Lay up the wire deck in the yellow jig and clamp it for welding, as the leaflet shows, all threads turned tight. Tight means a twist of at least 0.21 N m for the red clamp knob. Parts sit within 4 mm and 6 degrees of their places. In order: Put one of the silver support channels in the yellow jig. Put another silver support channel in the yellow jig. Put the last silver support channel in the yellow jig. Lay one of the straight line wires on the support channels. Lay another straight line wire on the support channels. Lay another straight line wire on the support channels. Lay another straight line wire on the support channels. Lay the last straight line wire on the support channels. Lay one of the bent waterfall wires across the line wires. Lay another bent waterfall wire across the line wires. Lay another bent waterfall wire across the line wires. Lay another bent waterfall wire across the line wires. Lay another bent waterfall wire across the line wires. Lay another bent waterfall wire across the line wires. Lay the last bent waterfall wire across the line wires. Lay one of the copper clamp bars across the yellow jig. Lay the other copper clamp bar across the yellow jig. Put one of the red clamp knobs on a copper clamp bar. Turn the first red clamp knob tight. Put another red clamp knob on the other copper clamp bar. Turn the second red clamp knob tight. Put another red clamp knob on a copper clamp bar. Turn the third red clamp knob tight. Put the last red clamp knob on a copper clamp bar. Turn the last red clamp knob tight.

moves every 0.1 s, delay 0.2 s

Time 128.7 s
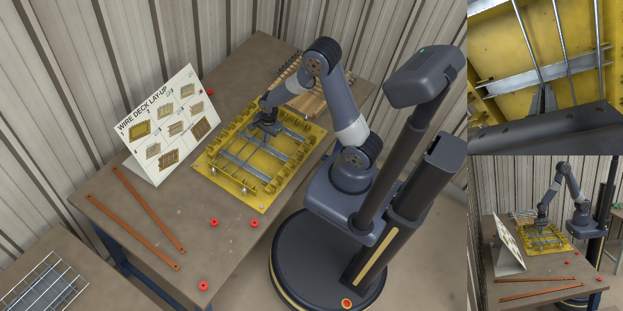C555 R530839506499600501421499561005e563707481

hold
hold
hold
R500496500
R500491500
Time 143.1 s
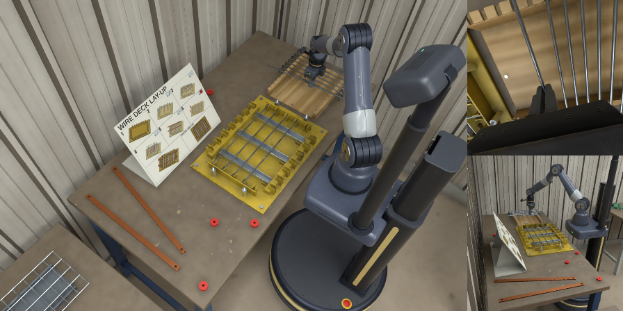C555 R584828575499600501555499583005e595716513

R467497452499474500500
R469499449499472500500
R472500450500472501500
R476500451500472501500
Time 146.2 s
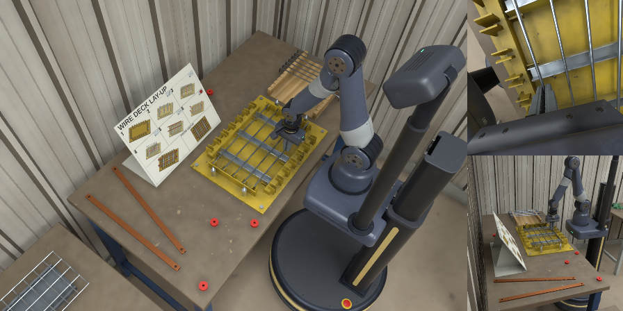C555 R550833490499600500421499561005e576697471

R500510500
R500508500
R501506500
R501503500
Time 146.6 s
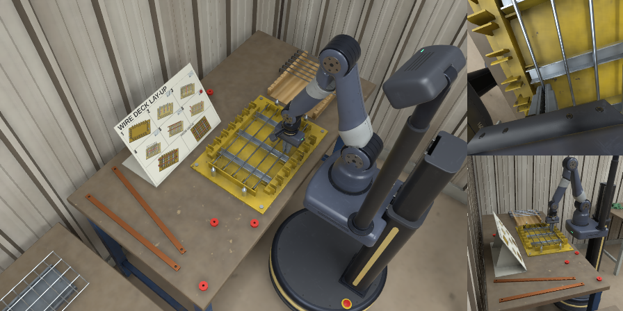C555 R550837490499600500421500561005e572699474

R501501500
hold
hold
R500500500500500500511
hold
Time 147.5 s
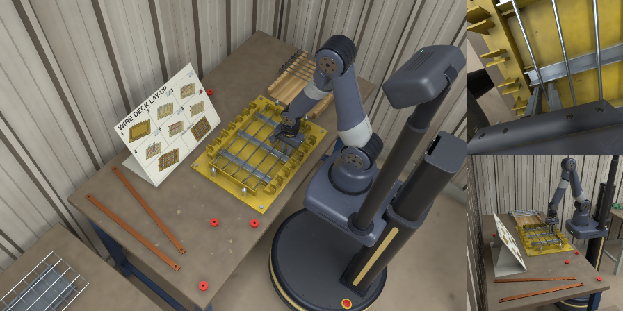C555 R550839490499600500421499561016e571700475

R501484501500501500500
R502477503500503500500
R506473513500507500500
R511473527500512500500
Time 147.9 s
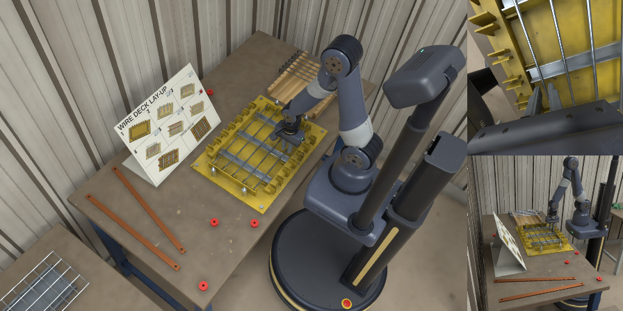C555 R550834491499600500422499562016e574698472

R516479541500517500500
R521485552500523500500
R523491557500527500500
R524496559500529499500
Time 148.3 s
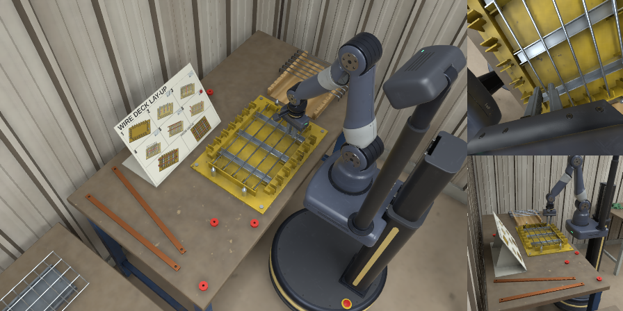C555 R556823504499600500437499577016e586694470

R524499560501532499500
R524500560501533499500
R524500560501533499500
R524501561501533499500
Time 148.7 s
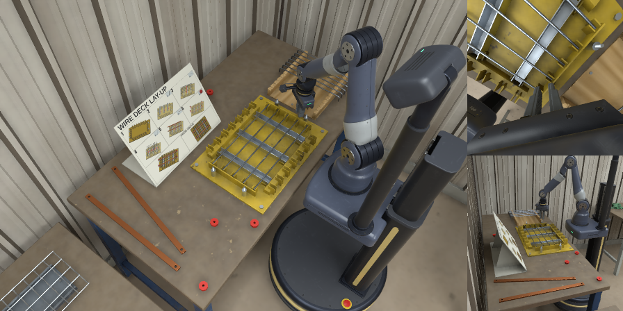C555 R567821530499600500478500597016e589697481

R524501560500532500500
R524501559500530500500
R523501559501528499500
R522501557501524499500
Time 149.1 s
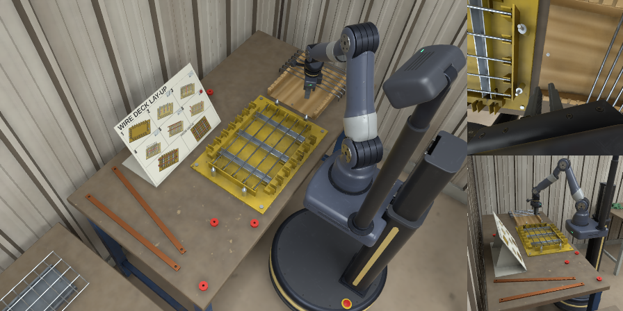C555 R578821556499600500526501596016e592703496

R520501550501519500500
R516502540501514500500
R510504526501508500500
R505508513501503500500
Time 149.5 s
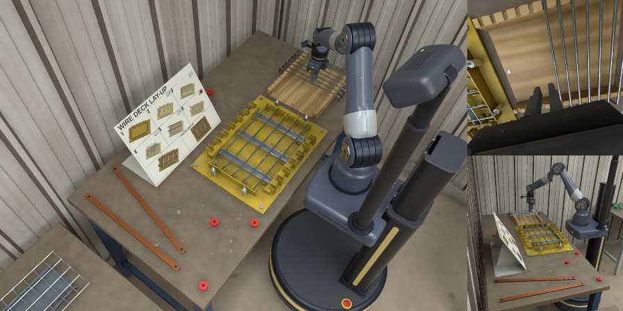C555 R588821579499600500557500582016e596713510

R502508504501501500500
hold
hold
hold
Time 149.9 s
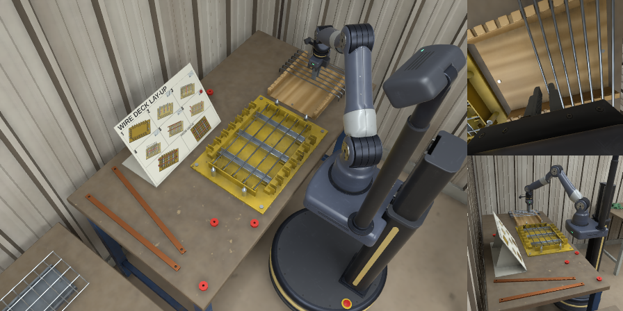C555 R590824585499600501561500579016e598718515

hold
hold
R500499499
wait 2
R500503499
R500508499
R500515499
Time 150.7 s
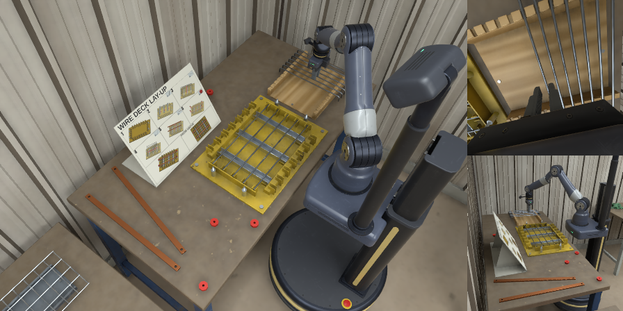C555 R590824585499600501561499579016e598718515

R500518500
R500518500
R500516499
R500512499
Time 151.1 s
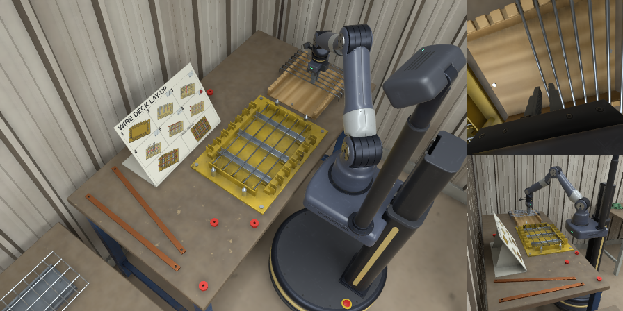C555 R590831585499600501561500579016e597721518

R500509499500500500484
R500504500
hold
hold
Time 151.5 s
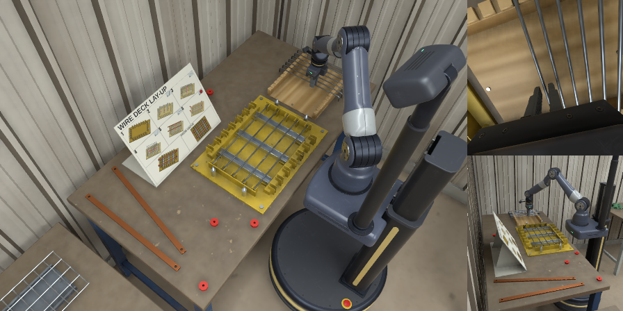C555 R590837585499600501561500579011e597724520

hold
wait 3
R500493499
R500485499
R498474497
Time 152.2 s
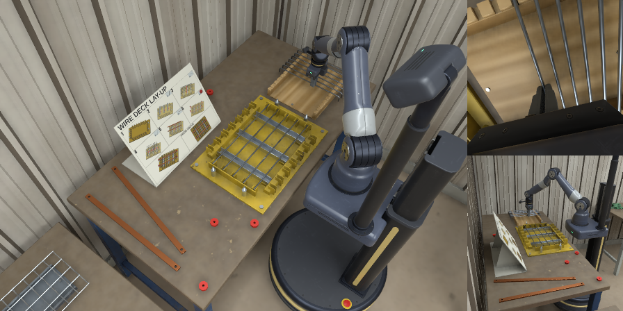C555 R590836585499600501561500579005e597724520

R494466495
R486469489
R478478482
R468489473
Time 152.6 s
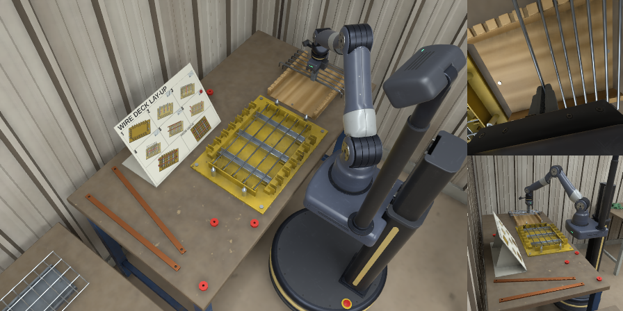C555 R588825583499600501561499579005e597719516

R461496464
R458499455
R461499450
R466500446
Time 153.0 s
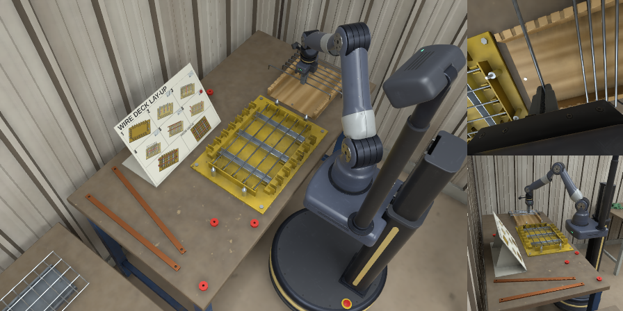C555 R573821570500600501561499579005e591712507

R472500441
R479499440
R485499442
R491500450
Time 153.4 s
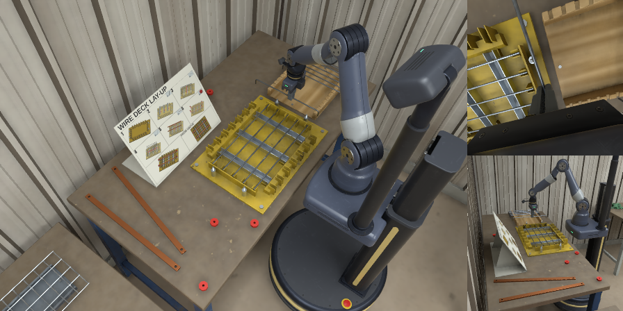C555 R558821546499600501561499579005e584704494

R496502461
R498506477
R499509490
R500506497
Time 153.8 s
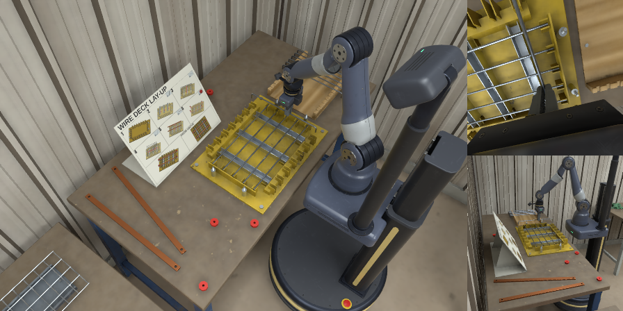C555 R553822526499600501561500579005e583699482

R501502499
hold
hold
hold
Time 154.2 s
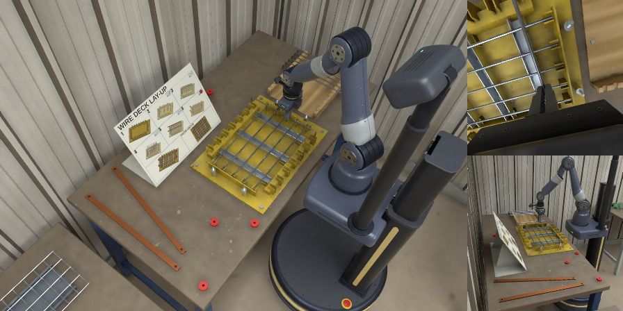C555 R553825525499600501561500579005e582699483

hold
hold
R501500501
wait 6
R500502500
R500506500
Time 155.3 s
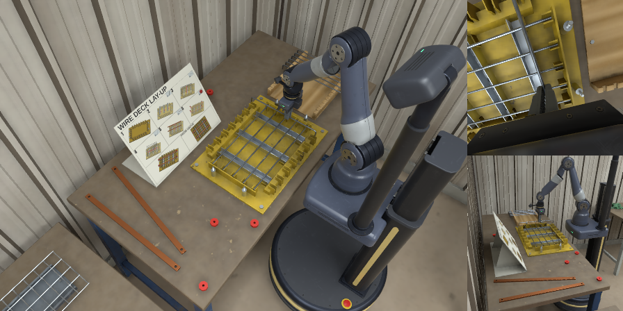C555 R553825525499600501561500579005e582699483

R500509500
R500510500
R501511500
R501511500
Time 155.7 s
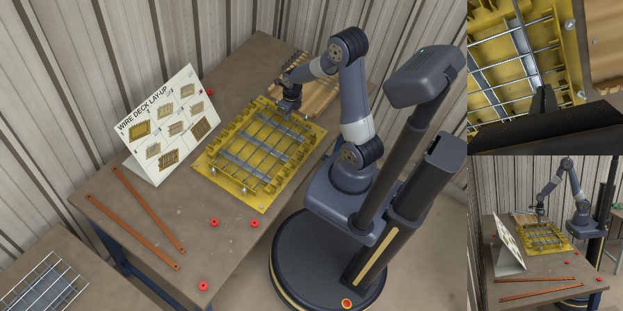C555 R553828526499600501561500579005e581700485

R500511500
R500511500
R501510500
R501510499
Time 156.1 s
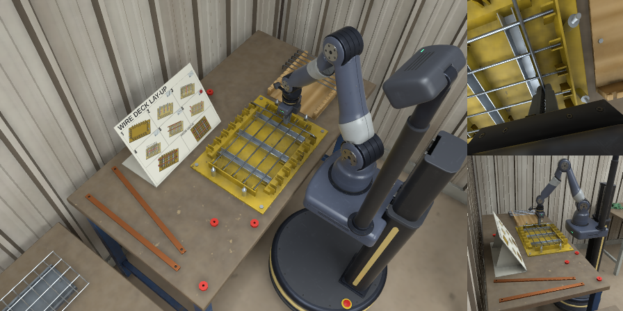C555 R553833526499600501561500579005e578703488

R500506500
hold
R501500500
hold
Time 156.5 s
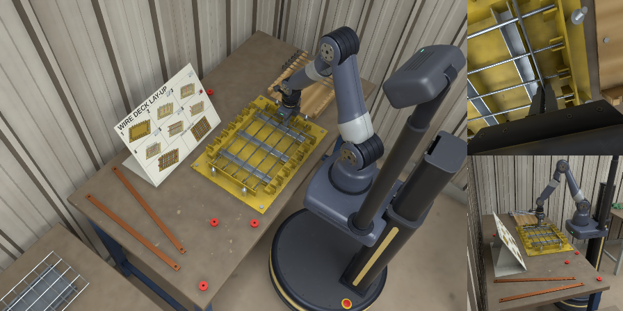C555 R553836526499600501561500579005e577705491

R501500499500500500511
hold
hold
hold
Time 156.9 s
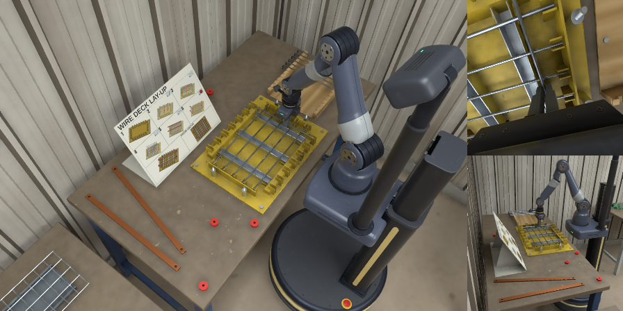C555 R553837526499600501561500579011e577705491

R500499500
R500494500
R501488501
R502480503
R505475507
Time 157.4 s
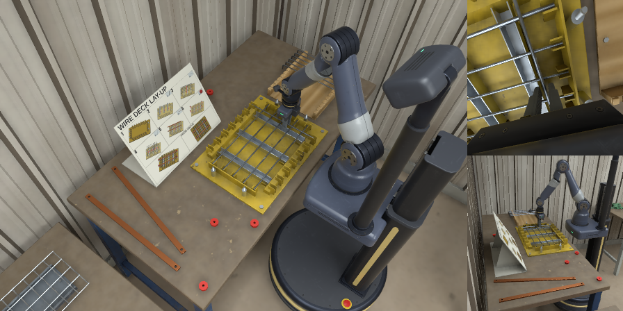C555 R553836526499600501561500579016e577704490

R513476519
R521480533
R527485545
R532490552
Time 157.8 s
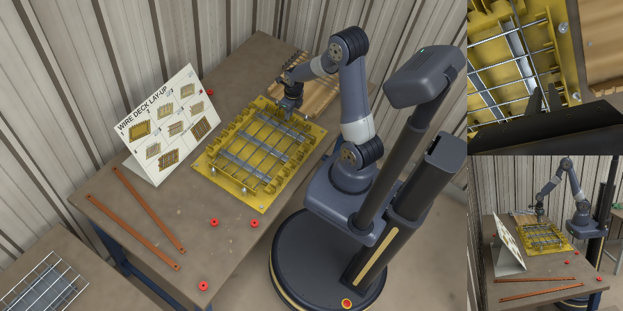C555 R556826530499600501561500579016e583700486

R534495555
R533498555
R533500554
R534500554
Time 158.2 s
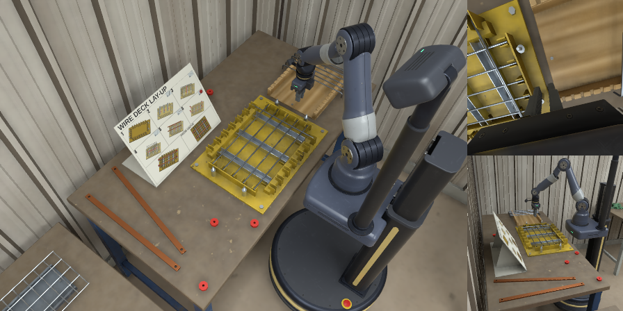C555 R570821551499600500561500579016e589703495

R533501553
R531501551
R526502543
R519503530
